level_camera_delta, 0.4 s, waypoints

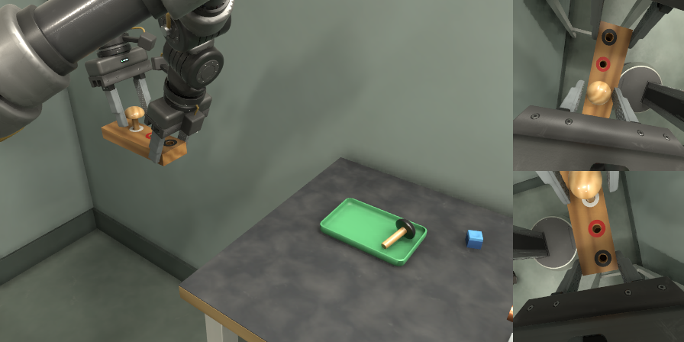R -165 448 800, -31 92 25, 62 0 78, 59. L -239 415 871, 21 96 -16, -63 0 -78, 51. Camera 559, 0 53 85, 100 1 0

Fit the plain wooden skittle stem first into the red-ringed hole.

R500499500501500501490 L499500500500500500477
